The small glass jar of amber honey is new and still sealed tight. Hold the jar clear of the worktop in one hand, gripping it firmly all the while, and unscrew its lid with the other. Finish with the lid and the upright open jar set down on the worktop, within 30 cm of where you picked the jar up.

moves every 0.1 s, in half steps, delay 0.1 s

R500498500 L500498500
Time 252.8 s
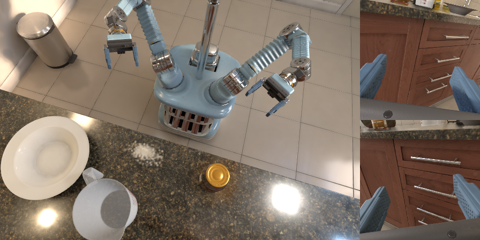C567 R451672373522507403403489477094e453700501 L575672333422507438438498578094e644697440

R500494500 L500494500
R500482500e500484500 L500482500e500484500
R500468500e500468500 L500468500e500468500
R500454500e500456500 L500454500e500456500
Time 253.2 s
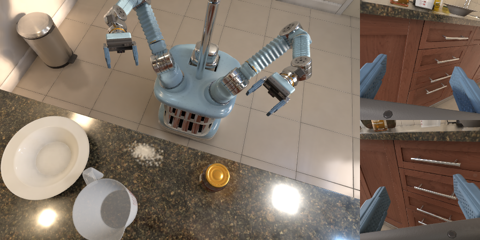C567 R451670373522507403403489477094e453699501 L575670333422507438438498578094e644696440

R500444500e502450497 L500444500e497450498
R500442500e502450497 L500442500e497450498
R500450500e501454498 L500450500e498454499
R498456499e500458500 L498456499e500456500
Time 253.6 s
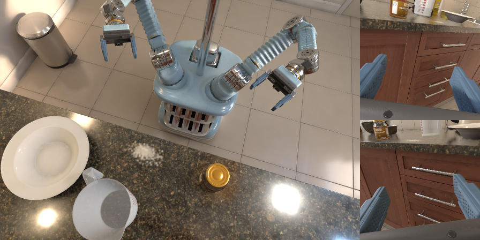C567 R451659373522507403403489477094e453690500 L575659333422507438438498578094e643686440

R498458499e499458502 L498458499e500458500
R500456500e500458500 L500458500e500458500
R500456500e500458500 L500458500e502458501
R500456500e500456500 L500456500e501456498
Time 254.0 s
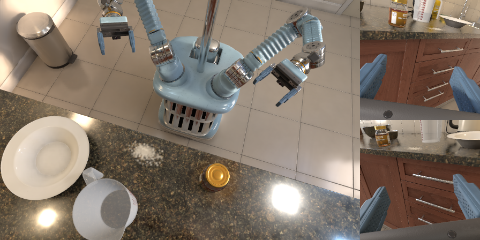C567 R451651373522507403403489477094e453681500 L575651333422507438438498578094e643677440

R500458500e499458502 L500458500e503458499
R500466500e498464503 L500466500e504462500
R500482500 L500482500
hold
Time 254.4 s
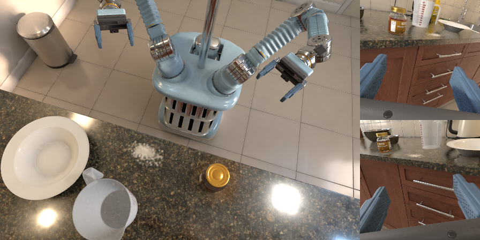C567 R451643373522507403403489477094e453672501 L575644333422507438438498578094e644669440

hold
hold
hold
R507492488500498500500 L497490498493500491500
R518484473500496500500 L492484498483500481500
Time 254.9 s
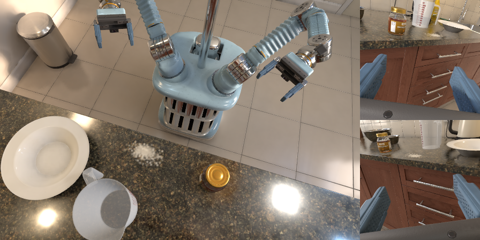C567 R451643373522507403403489477094e453672501 L575644333422507438438498578094e644668440

R531474451503492499500 L486476496468502467500
R544466433504488498500 L480470498457502454500
R553460418504486498500 L476462497447504441500
R559456412503486499500 L470458499440506432500e490470473
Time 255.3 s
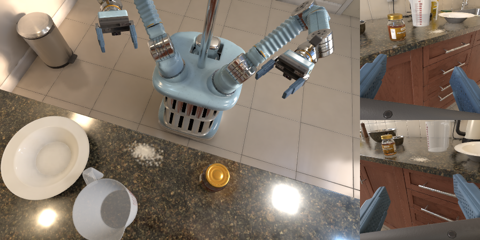C567 R457639364527508404405490472094e449664493 L573640332423512437441527576094e642665438

R561454408503484499500 L470456499437510426500e493470465
R561454408503484499500 L470456499437512426500
R562456407504484498500 L470458499440516428500
R564462408504484498500 L472458500444518430500
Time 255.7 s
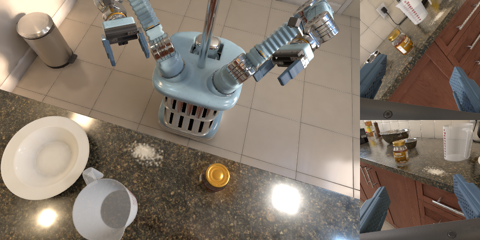C567 R469631345538511408408491461094e445650475 L567631332428523434474579555094e640659432

R564474408504484498500 L472458500445518428500
R565484406503482499500e505460394 L469456501444522425500
R568494405501482498500 L471456502446524426500
R569500406502482497500 L472458500449526428500e480468444
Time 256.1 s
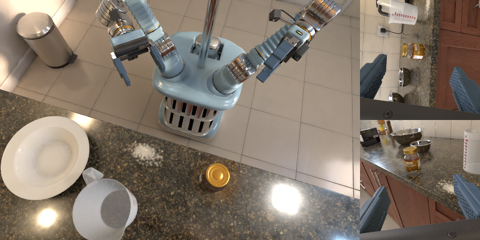C567 R483625326549514414413494450094e446639453 L561623332434533433526594520094e637652423

R569502406504482498500 L472458500450528427500e475468444
R568502405504482498500 L472458500450530424500e468466444
R568504405503482499500 L475462499450534424500
R566504409501484498500 L479472497453536426500
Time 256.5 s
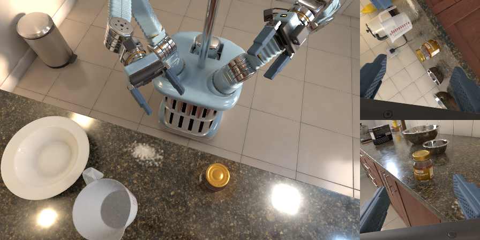C567 R497626307560516421421497439094e458632431 L556615332441543432572567479094e632645412

R561504413502484497500 L485482494459534432500
R555502423502484497500 L491492492466530440500
R540500444501488498500 L495496492475522455500
R525498466501494498500 L496498495483516469500
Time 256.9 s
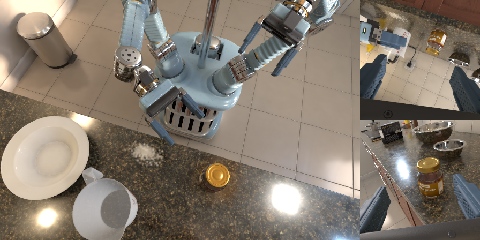C567 R510628289569518430429499430094e472632409 L552612330447551432584517448094e626640404

R511496486 L498498499492508486500
hold
hold
L498496503
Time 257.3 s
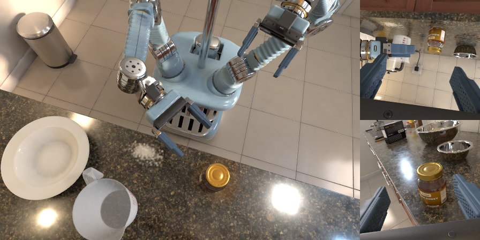C567 R514628284571518432430500428094e475634402 L552612329449553432581502441094e624639403

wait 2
L499496502498500499500
R497494505 L500494504
R497492505 L499494506
R498494503
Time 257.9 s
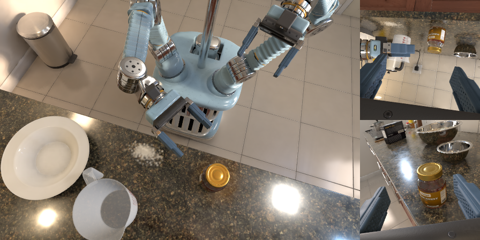C567 R514628284571517431430500428094e475634403 L552612329450553431581501441094e624639403

hold
L499498502
hold
R500498500
R503506495
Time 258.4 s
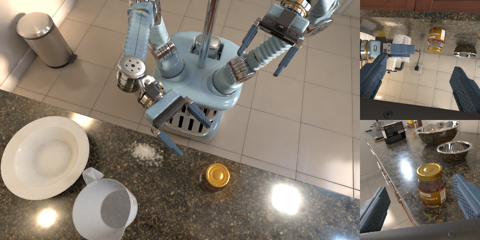C567 R514628284571517431430500428094e475634403 L552611329450553431581501441094e624639403

R509518484500498500500
R516536470
R523550458
R528558449
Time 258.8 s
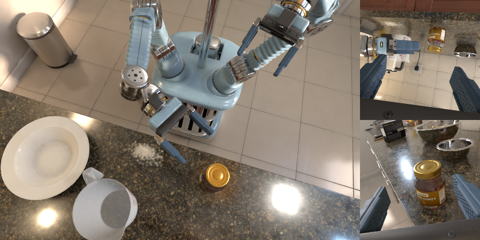C567 R516633279571518432431500428094e476635399 L552611329450553431581501441094e624639403

R532554447
R535544449
R539534453
R541524459
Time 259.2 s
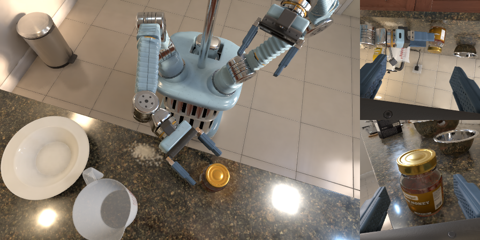C567 R523644268571518432431500428094e480640389 L552611329450553431581501441094e624639403

R538516462
R533508468
R525504478
R513500489
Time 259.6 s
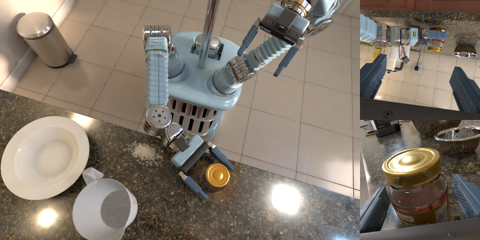C567 R531648261571518432431500427094e485645381 L552611329450553431581501441094e624639403

R505498496
R500496500
hold
R499496502498500499460
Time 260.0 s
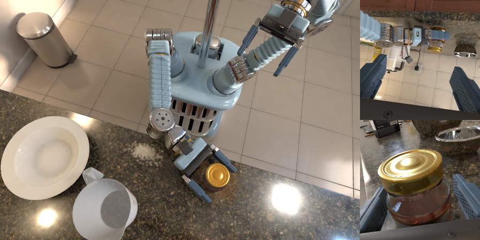C567 R532648259571518432431500428094e487647379 L552611329450553431581501441094e624639403

R499496502498500499460
R499496502500500500460
R498496503500500500460
R498496503500500500490
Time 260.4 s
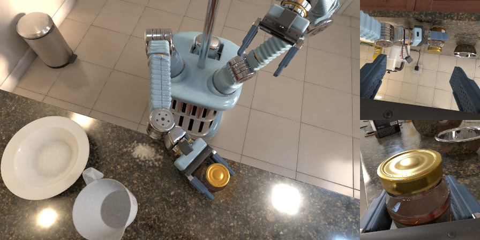C567 R532648259571517432431500428074e487647378 L552611329450553431581501441094e624639403

R498488503500500500490
R498478503500500500490
R500458504
R500444504
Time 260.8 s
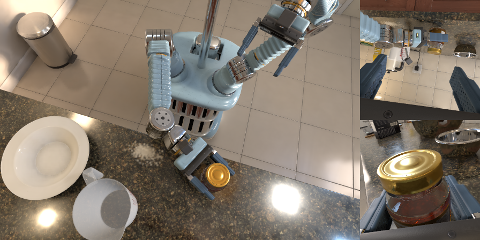C567 R532646259571517432431500428074e487647378 L552611329450553431581501441094e624639403

R500444504
R498458503
R499474502
hold
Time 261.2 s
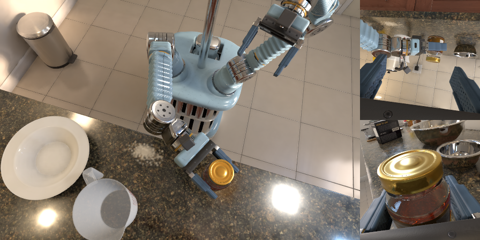C567 R532637259571517432431500428074e488649376 L552611329450553431581501441094e624639403

hold
hold
R490488501494498503500
R486482501487496506500 L498496503500500500488
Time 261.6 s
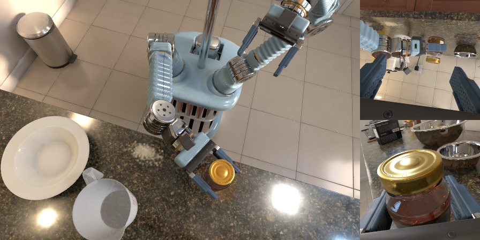C567 R533637259571517432431500428074e488649376 L552611329450553431581501441094e624639403

R484476507478492510500 L498496499496504491500
R494474522472490512500 L500496493491512481500
R511478548469490514500e492460549 L499496483483522462500
R534490571470492515500 L499494474476532446500
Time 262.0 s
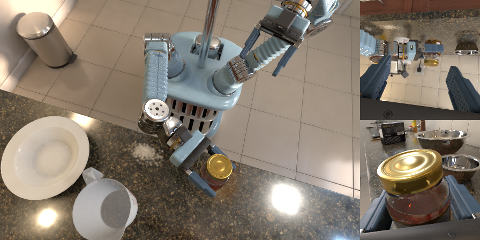C567 R530633261574511434436483425074e485649376 L552611328451554432577491437082e623639402

R549500587473492514500 L500494468471540432500
R556506594476492514500 L500494465469546426500
R562508599476490514500 L500496465470550424500
R564508600475490515500 L500498472472552425500
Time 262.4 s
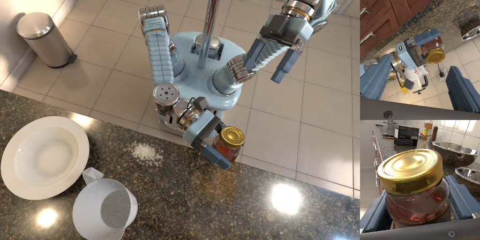C567 R541634278576505436442463428074e482638393 L552611321459563434541448425082e614635396

R560508596476492516500 L501504482475554425500
R551506586478492513500 L500510493477556424500
R539502565483494509500 L500516500479558425500
R525502540490496506500 L498520503483560427500
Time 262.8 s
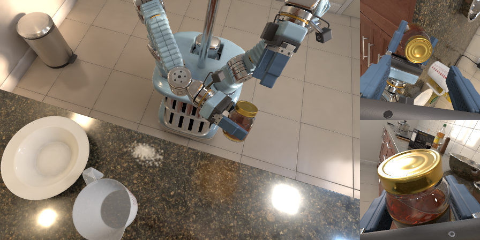C567 R552636297579502439450446432074e478632406 L553612317470572437478431431082e605632391

R513498522 L499520506487556432500
R504496509499498502500e507498504 L500516507489550440500
L499512506491540455500
L500506504496526472500
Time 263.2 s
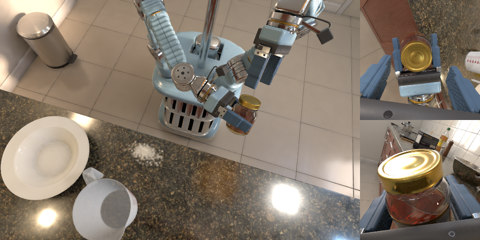C567 R554637300580502440452443433074e477631410 L553617318481578440427448455082e602631390

L500502504498512487500
hold
hold
hold
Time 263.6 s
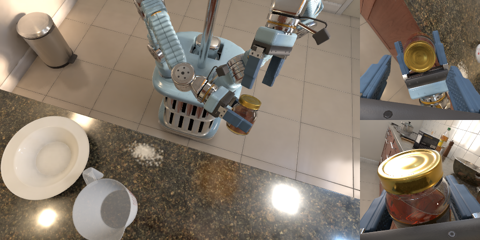C567 R554637300580502441452443433074e478631410 L553618318483579441419454463082e601631389

L497504498502500501500
L496512491504502500500
R499496502 L492524482506504501500
L491532476505504503500
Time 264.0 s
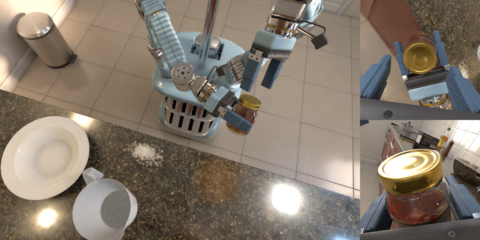C567 R554637300580502440452443433074e478631410 L553620316482580442419455462082e601631389

L490534478505502503500
L492528482503502502500
L494518487502502501500
L495510492502502501460
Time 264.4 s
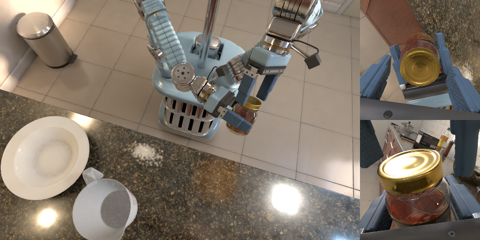C567 R554637300580502440452443433074e478631410 L551627311480581445419455462082e602632389

L498502499500500500460
L499498502500500500460
L498496503500500500460
L498496503500500500490
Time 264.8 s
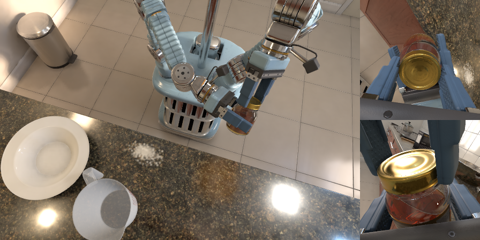C567 R554637300580502440452443433074e478631410 L551628311479582446419455462058e602632389

L498496503500500500490
L499496502499498502490
L499496502502488508500
L499496502505476515500
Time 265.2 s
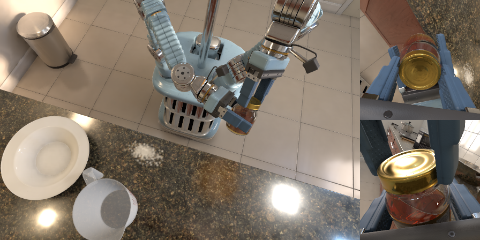C567 R554637300581503441452443433074e478631410 L550628311479582446420454462057e602632389

L499496502511456529500
L499496502515440541500
L501494503519424551500
L498494503521416554500
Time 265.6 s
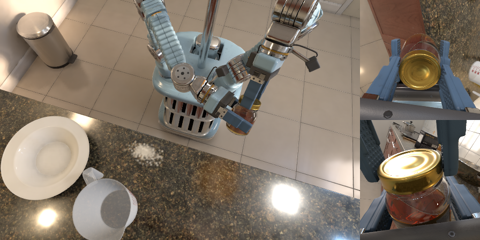C567 R554637300581503441453443432074e478631409 L551628310479582446448444436057e602632389

R498494503498502499500 L498496503522412557500
L498496503521412559500
L501496503523410560500
L499496502524410558500
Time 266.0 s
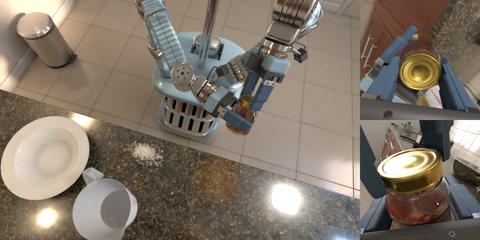C567 R554637300580502441452443433074e478631410 L551628311479581446518449416057e602632389

L499496502524412558500
L499496502522412557500
L501496503522412557500
L499496502522410557500
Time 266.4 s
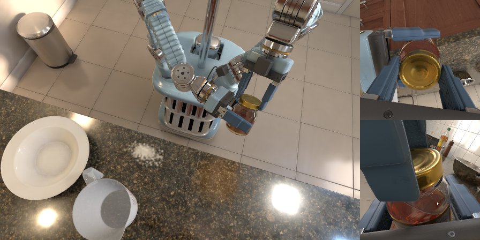C567 R554637300580502441452443433074e478631410 L551628311479582446580483443057e602632389

L499496502522412557500
L499496502522412557500
L501496503521410559500
L499496502521410559500
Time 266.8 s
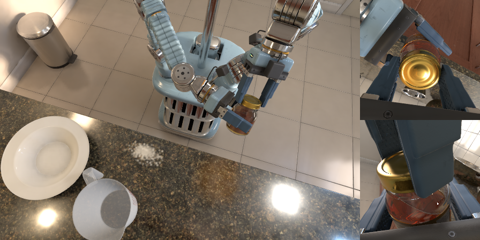C567 R554637300580502441452444433074e478631410 L551628311479582446597525501057e602632389

L499496502524410558500
L499496502523414555500
L499496502518426548500
L501496503514442539516
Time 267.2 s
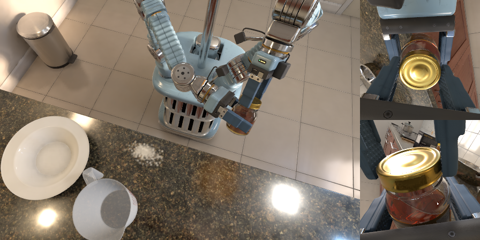C567 R554637300580502441452444433074e478631410 L550628311479582446561554558057e602632389

L501496503508464521500
hold
L498496503500498500500
L499496502500502500500
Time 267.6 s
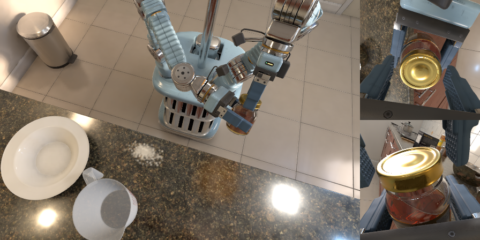C567 R554637300580502440452443433074e478631410 L551627311480582446539557572073e602632389

L498498503502506504500
L498496503505512508500
L497494505508524514500
L495494509514534520500
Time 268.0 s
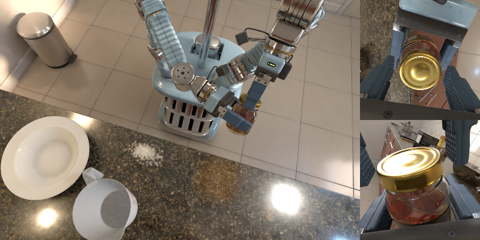C567 R554637300580502440452443433074e478631410 L550627311473582449541557571073e602632389

L497494510519542523500
R499496502 L495494509521544524500
L496492507522542522500
L498492508521540519500
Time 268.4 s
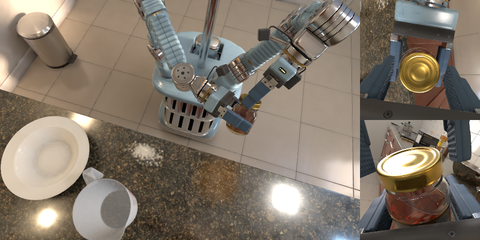C567 R554637300580502440452443433074e478631410 L550627312449581471552556565073e602632386

L499494506517530515500
L500496504511520509460
L500496504506510506460
L498498503502502501460
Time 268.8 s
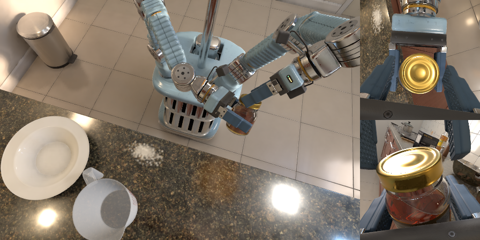C567 R554637300580502440452443433074e478631410 L550626313438578490559555560063e597633378

L498496503500500500460
L498496503500498500490
L499498502503488506490
L499496502507476516490
